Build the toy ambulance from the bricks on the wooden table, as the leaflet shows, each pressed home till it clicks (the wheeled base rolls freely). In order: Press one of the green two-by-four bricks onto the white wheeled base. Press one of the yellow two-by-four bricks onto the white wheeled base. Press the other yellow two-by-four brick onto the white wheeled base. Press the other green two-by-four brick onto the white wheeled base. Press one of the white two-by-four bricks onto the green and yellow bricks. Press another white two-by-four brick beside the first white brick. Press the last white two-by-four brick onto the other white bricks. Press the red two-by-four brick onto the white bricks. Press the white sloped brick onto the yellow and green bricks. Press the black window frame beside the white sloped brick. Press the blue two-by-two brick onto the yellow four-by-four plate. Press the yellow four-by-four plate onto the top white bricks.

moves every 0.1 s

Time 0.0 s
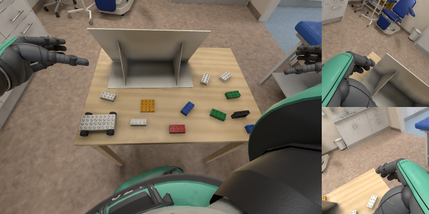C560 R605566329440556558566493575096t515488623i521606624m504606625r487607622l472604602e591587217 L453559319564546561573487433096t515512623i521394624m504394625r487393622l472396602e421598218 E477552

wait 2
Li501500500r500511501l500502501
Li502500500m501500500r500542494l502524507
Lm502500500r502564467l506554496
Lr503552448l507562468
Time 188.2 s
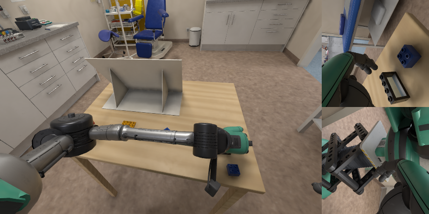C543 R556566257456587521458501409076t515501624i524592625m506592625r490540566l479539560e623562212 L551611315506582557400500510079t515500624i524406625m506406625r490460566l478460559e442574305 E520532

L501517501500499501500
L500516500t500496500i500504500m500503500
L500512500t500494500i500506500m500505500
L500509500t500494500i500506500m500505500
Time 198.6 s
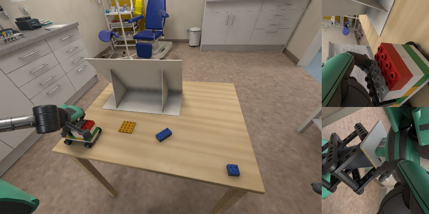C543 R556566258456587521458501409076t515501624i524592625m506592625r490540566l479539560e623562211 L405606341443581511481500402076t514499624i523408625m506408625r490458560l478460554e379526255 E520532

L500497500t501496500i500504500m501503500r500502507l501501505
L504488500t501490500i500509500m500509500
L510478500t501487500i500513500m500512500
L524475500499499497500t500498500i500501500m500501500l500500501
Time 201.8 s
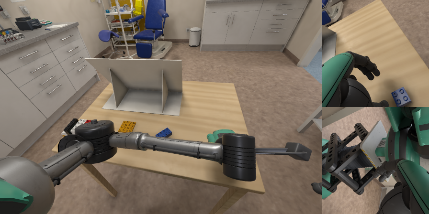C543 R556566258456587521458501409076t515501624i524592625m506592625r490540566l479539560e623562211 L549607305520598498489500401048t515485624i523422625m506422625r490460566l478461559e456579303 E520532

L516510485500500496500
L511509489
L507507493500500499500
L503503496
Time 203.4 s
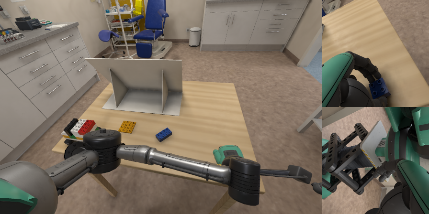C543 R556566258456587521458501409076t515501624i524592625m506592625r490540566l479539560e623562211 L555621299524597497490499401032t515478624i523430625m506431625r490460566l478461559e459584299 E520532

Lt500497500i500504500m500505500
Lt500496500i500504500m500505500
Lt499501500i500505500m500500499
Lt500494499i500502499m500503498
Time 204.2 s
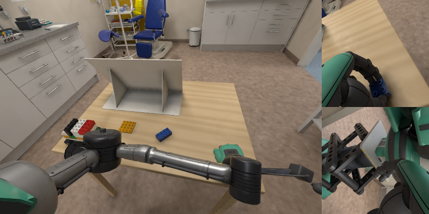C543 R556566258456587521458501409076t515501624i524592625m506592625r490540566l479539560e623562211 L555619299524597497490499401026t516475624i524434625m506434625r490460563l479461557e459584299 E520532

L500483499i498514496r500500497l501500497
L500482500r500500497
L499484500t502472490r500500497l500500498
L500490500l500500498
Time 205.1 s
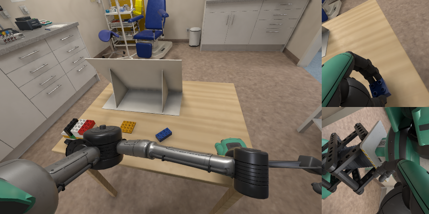C543 R556566258456587521458501409076t515501624i524592625m506592625r490540566l479539560e623562211 L553611300524597497490499401026t516475624i523434625m506434625r490459557l479460552e459581301 E520532

L470490525e464491509
L464492529500502500500r500499499l500499499e456491507
L460495532500502500500e450489504
L458498534500502500500e448488500
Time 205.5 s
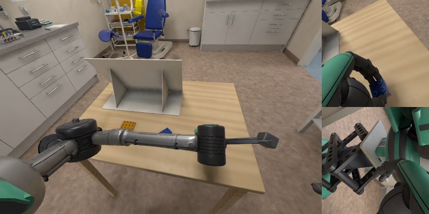C543 R556566258456587521458501409076t515501624i524592625m506592625r490540566l479539560e623562211 L539608312524597497487500401026t516475624i523434625m506434625r490458556l478459551e441577304 E520532

L456500533500502500500e447486495
L455502532500502501500e448484491
L455502530500502501500e450482488
L454502529500502500500e452480485
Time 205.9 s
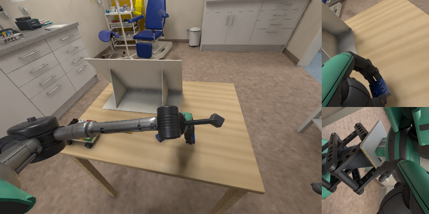C543 R556566258456587521458501409076t515501624i524592625m506592625r490540566l479539560e623563211 L520608326523597496484500401026t516475624i523434625m506434625r490458556l478459551e419570300 E520532

L453502528500502500500e454478482
L452501527e457476480
L452500525501502500500
L451501524
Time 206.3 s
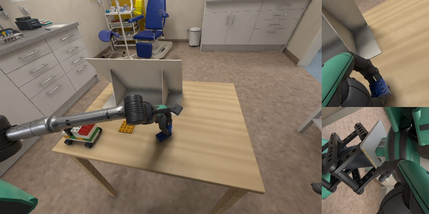C543 R556566258456587521458501409076t515501624i524592625m506592625r490540566l479539560e623562211 L500609337523597496481501402026t516475624i523434625m506434625r490458556l478459551e401560292 E520532

L450501523500502500500
L449502521500502500500
L450503518500502500500
L451504516
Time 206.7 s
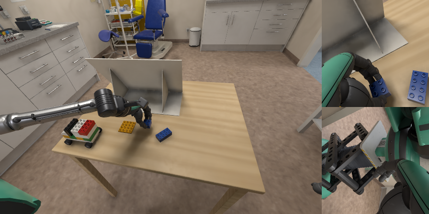C543 R556566258456587521458501409076t515501624i524592625m506592625r490540566l479539560e623562211 L478610346523597496478501403026t516475624i523434625m506434625r490458556l478459551e389549281 E520532

L456505514500501500500
L462506512500502500500
L469507509
L475509506
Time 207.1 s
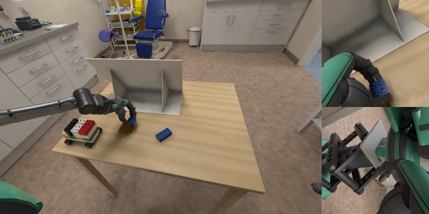C543 R556566258456587521458501409076t515501624i524592625m506592625r490540566l479539560e623562211 L461612351523597495476501403026t516475624i523434625m506434625r490458556l478459551e384542274 E520532

L482509504500500501500
L488507502
L494504501
hold
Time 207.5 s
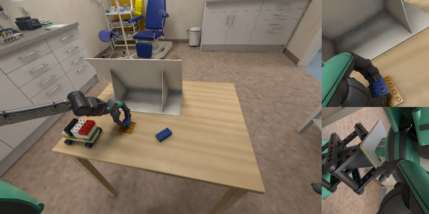C543 R556566258456587521458501409076t515501624i524592625m506592625r490540566l479539560e623562211 L456615353522597495475501403026t516475624i523434625m506434625r490458556l478459551e384541273 E520532

hold
hold
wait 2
L501499500
hold
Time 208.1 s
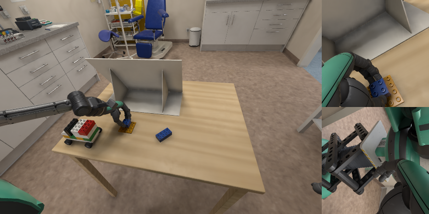C543 R556566258456587521458501409076t515501624i524592625m506592625r490540566l479539560e623562211 L456615353522597495476501403026t516475624i523434625m506434625r490458556l478459551e384541273 E520532

hold
L500500499
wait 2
L499503500501501500500
L498506499
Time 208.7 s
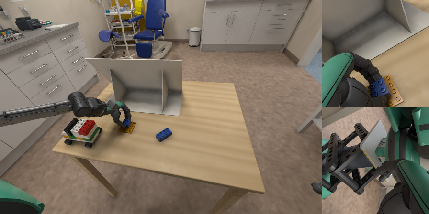C543 R556566258456587521458501409076t515501624i524592625m506592625r490540566l479539560e623562211 L456616353522598496475501403026t516475624i523434625m506434625r490458556l478459551e384541273 E520532

L499505499501500500500
hold
L500499500
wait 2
L500500500
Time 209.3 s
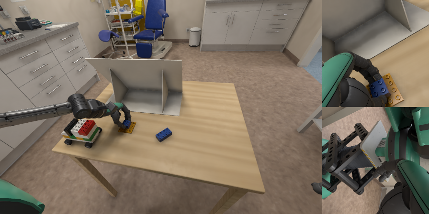C543 R556566258456587521458501409076t515501624i524592625m506592625r490540566l479539560e623562211 L455617352522598496475502403026t516475624i523434625m506434625r490458556l478459551e384541273 E520532

L500501501
L500502501
L500503500
L500503499
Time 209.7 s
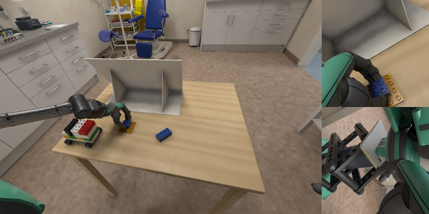C543 R556566258456587521458501409076t515501624i524592625m506592625r490540566l479539560e623562211 L455618353522598496475502403026t516475624i523434625m506434625r490458556l478459551e384542273 E520532

L500504499
hold
hold
L500502499
L500499499
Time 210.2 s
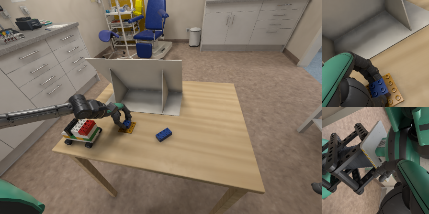C543 R556566258456587521458501409076t515501624i524592625m506592625r490540566l479539560e623563212 L455618353522598497475502403026t516475624i523434625m506434625r490458556l478459551e384542273 E520532

L500498499
L500496500
hold
hold
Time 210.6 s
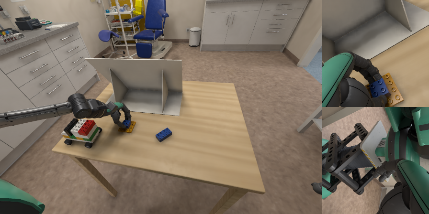C543 R556566258456587521458501409076t515501624i524592625m506592625r490540566l479539560e623562211 L456617353522598496475502403026t516475624i523434625m506434625r490458556l478459551e384541273 E520532

hold
L500503500
L500507500
hold
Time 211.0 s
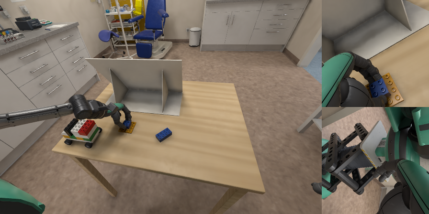C543 R556566258456587521458501409076t515501624i524592625m506592625r490540566l479539560e623563212 L456618353522598497475502403026t516475624i523434625m506435625r490458556l478459551e384542273 E520532

hold
hold
L499506500
L499509500t502470490i498515495m499516493r500499500l500499500
L499511500
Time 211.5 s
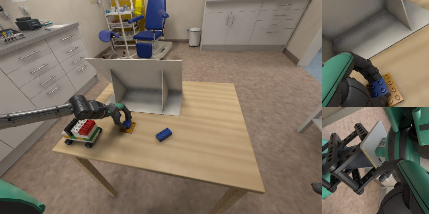C543 R556566258456587521458501409076t515501624i524592625m506592625r490540566l479539560e623563212 L456619353522598497475503403026t516475624i523434625m506435625r490458556l478459551e384542274 E520532

L499511500
L498511499
hold
hold
L498505500
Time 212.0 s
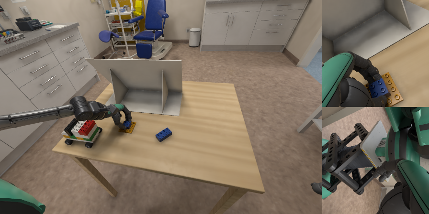C543 R556566258456587521458501409076t515501624i524592625m506592625r490540566l479539560e623563212 L456619353522597497475503403026t516475624i523435625m506435625r490457556l478458551e384543274 E520532

L498500499
L499497500
L499493500
L500487500
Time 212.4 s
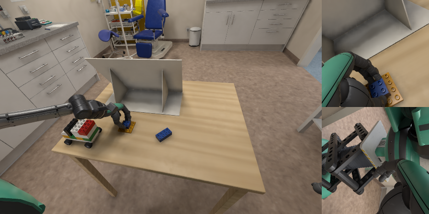C543 R556566257456587521458501409076t515501624i524592625m506592625r490540566l479539560e623562211 L455618353522598496475502403026t515475624i523434625m506435625r490457556l478458551e384542273 E520532

L500482499
L500482499
L500484500
L500490501
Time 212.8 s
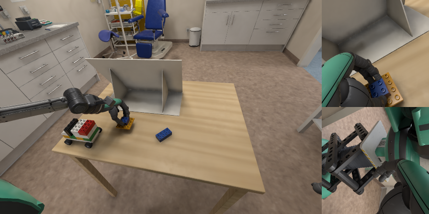C543 R556566258456587521458501409076t515501624i524592625m506592625r490540566l479539560e623562212 L455611353522598497475502403026t515475624i523434625m506435625r490457556l478458551e383539272 E520532

hold
hold
hold
L500500499
L499498499
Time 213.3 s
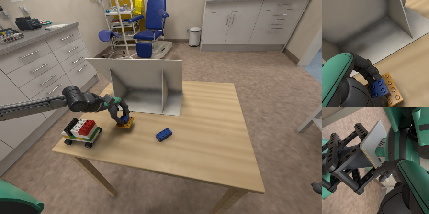C543 R556566258456587521458501409076t515501624i524592625m506592625r490540566l479539560e623562211 L455610353522598496475502403026t515475624i523434625m506435625r490457556l478458551e383539271 E520532

L492491497
L483482496t503469489m500515494
L475471494e493479478
L471463492e493477472
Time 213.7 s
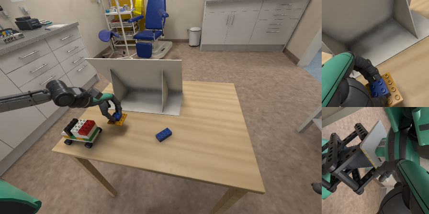C543 R556566258456587521458501409076t515501624i524592625m506592625r490540566l479539560e623562211 L447600351522598497475502403026t516475624i523434625m507435625r490457556l478458551e381533266 E520532

L467461491499500499500
L462465490
L457476489
L453490487
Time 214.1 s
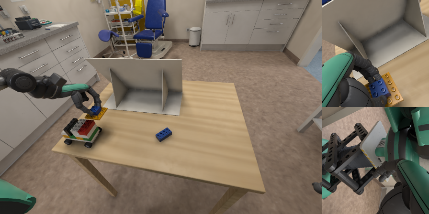C543 R556566257456587521458501409076t515501624i524592625m506592625r490540566l479539560e623562212 L430588346522597496475502403026t516475624i523434625m507435625r490457556l478458551e379522252 E520532

L454499488
L459503489
L467507491499500500500
L475510493
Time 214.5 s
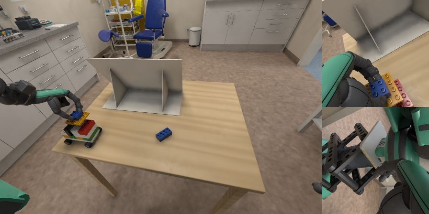C543 R556566257456587521458501409076t515501624i524592625m506592625r490540566l479539560e623562212 L414590341522597496476501403026t516475624i523434625m507435625r490457556l478458551e379520242 E520532

L483511495
L488510497
hold
hold
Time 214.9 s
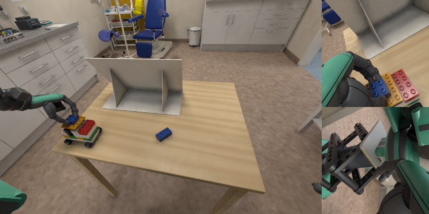C543 R556566257456587521458501409076t515501624i524592625m506592625r490540566l479539560e623562211 L410593340522597495476501403026t516475624i523434625m507435625r490457556l478458551e379522241 E520532

L500500500
hold
L500500500500499500500
L500502500501498500500
L500503499501498501500
L500502499501499501500
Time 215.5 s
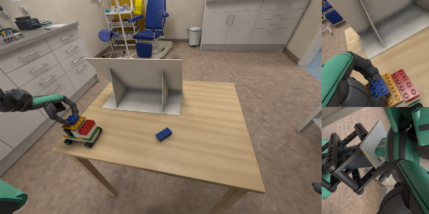C543 R556566257456587521458501409076t515501624i524592625m506592625r490540566l479539560e623562211 L410594340522598497477502403026t516475624i523434625m507435625r490457556l478458551e379521241 E520532

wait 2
L500500500
hold
L499500500
L499501500
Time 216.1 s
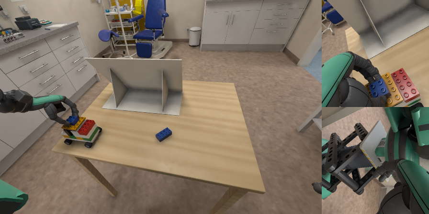C543 R556566257456587521458501409076t515501624i524592625m506592625r490540566l479539560e623562212 L410594340521598497478502403026t516475624i523434625m507435625r490457556l478458551e379521240 E520532

hold
hold
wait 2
L500500500500500501500
L500501500
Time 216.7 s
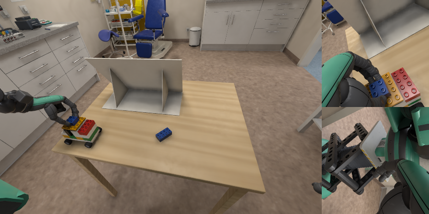C543 R556566257456587521458501409076t515501624i524592625m506592625r490540566l479539560e623562212 L410595340521598497478502403026t516475624i523434625m507435625r490457556l478458551e379521241 E520532

L501502500
L500503500t504469489i499514496m499516493
L500504500
L500504500
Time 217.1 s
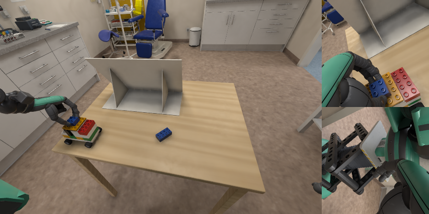C543 R556566257456587521458501409076t515501624i524592625m506592625r490540566l479539560e623562212 L410595341521598498478502403026t516475624i524435625m507435625r490457556l478458551e379521241 E520532

hold
hold
hold
L500506500500500501500
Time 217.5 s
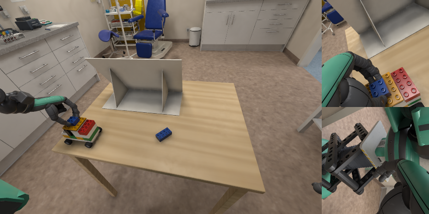C543 R556566257456587521458501409076t515501624i524592625m506592625r490540566l479539560e623562212 L410595341520598498478502403026t516475624i524435625m507435625r490457556l478458551e379521241 E520532

L500509500500500502500
L500511500500500502500
L500514500499500502500
L500516500499500503500
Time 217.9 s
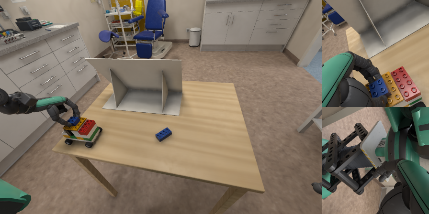C543 R556566258456587521458501409076t515501624i524592625m506592625r490540566l479539560e623563212 L410596341518598499478503403026t517476624i524435625m507436624r490457556l478458551e378520243 E520532

L499518500499500503500
L499519499499500502500
L499521499499500502500
L499520499t501469489m499514495
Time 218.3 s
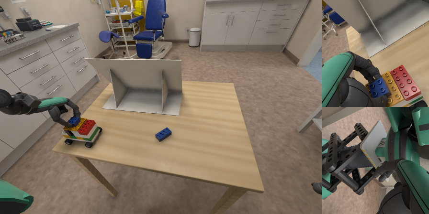C543 R556566258456587521458501409076t515501624i524592625m506592625r490540566l479539560e622563213 L409597342514599499477502403025t518476624i524435625m507436624r490457556l478458551e378520244 E520532

L499520499
L498521500498500496500
L497521500497500492500
L498503503500500501500
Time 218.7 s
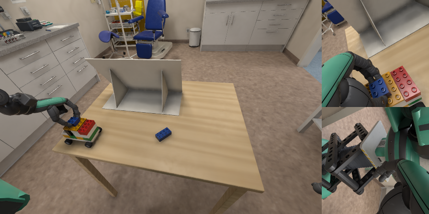C543 R556566258456587521458501409076t515501624i524592625m506592625r490540566l479539560e622563213 L409597342520598498478502403025t517476624i524435625m507436623r490457556l478458551e378522244 E520532

R498500504
hold
L501504500
hold
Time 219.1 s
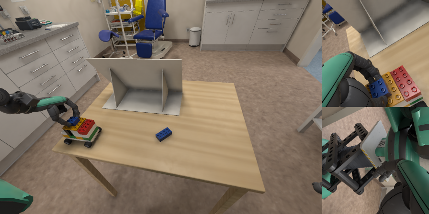C543 R556566258456587521458501409076t515501624i524592625m506592625r490540566l479539560e623562212 L409597341516599499477502403026t517476624i524436625m507436624r490457556l478458551e379519243 E520532

R499500501
hold
Lt501478495i499508498m499509497
Lt500495499i500502499m500502499
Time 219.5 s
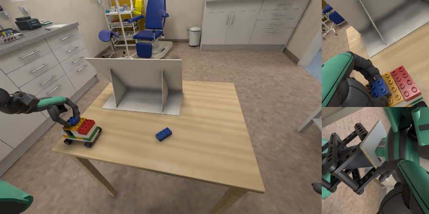C543 R556566258456587521458501409076t515501624i524592625m506592625r490540566l479539560e623562212 L409597341516599499477502403026t517477624i524436625m507436624r490457556l478458551e379519243 E520532

Lt500501500i500499500m500499500
Lt500501500i500498500m500498500
Lt500501499i500497500m500497500
Lt500501500i500497500m500496501
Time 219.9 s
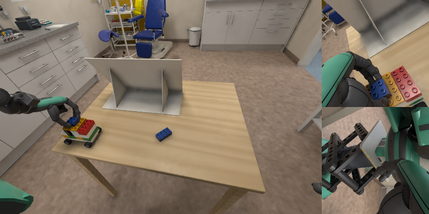C543 R556566257456587521458501409076t515501624i524592625m506592625r490540566l479539560e623562212 L409597341516599499477502403031t518480624i524433625m507436623r490457556l478458551e379519243 E520532

Lt499505500i500492500m500489501r500501502l500501501
Lt498506500i500491500m500484502r500502504l501502505
Lt497506500m499482502r500501503l500501503
Lt496504500m499484503r500501506l501501506
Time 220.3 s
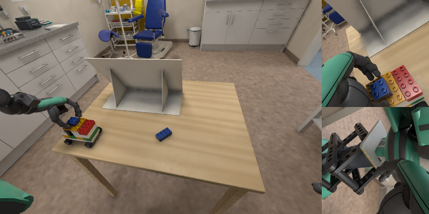C543 R556566257456587521458501409076t515501624i524592625m506592625r490540566l479539560e623562212 L409597341516599499477502403046t516485624i524425625m507423625r490459559l478460554e379519243 E520532

Lm499496501l500501504
Lt498501501m500504500r500501505
Lt499500501
Lm500504500l501500501
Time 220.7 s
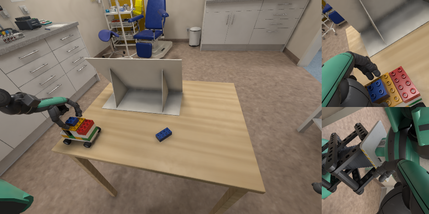C543 R556566257456587521458501409076t515501624i524592625m506592625r490540566l479539560e623562212 L409597341516599498477502403049t514487625i524424625m506422625r490460565l478461558e379519243 E520532

L500497500t500498500m500502500r500500501
L500489500
L500479499t501498500l500500501
L502468494t501497500
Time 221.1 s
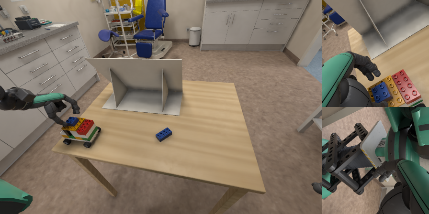C543 R556566257456587521458501409076t515501624i524592625m506592625r490540566l479539560e623562211 L410591341516599499477502403047t514485625i524424625m506423625r490460566l479461559e379518241 E520532

L505463489t501498500
L507464481
L509470476
L510478475
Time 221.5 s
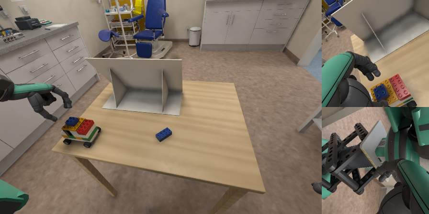C543 R556566257456587521458501409076t515501624i524592625m506592625r490540566l479539560e623562212 L413577333515599499478503403045t515483625i524424625m506423625r490460566l479461560e382514231 E520532

L510484477
L508488481
L506491487
L503496493
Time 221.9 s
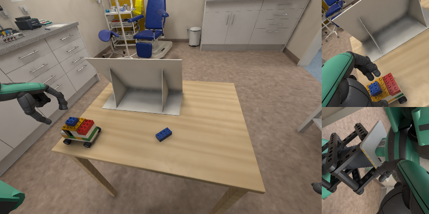C543 R556566257456587521458501409076t515501624i524592625m506592625r490540566l479539560e623562212 L416572325515599499478503403045t515483625i524424625m506423625r490460566l479461560e384512222 E520532

hold
hold
hold
hold
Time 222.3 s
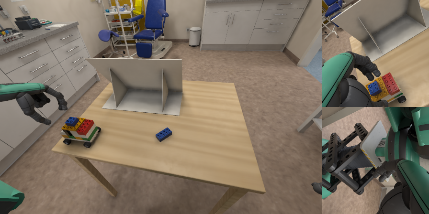C543 R556566257456587521458501409076t515501624i524592625m506592625r490540566l479539560e623562211 L416573325515599499477502403045t515483625i524424625m506423625r490460566l479461560e385512221 E520532

hold
hold
hold
hold
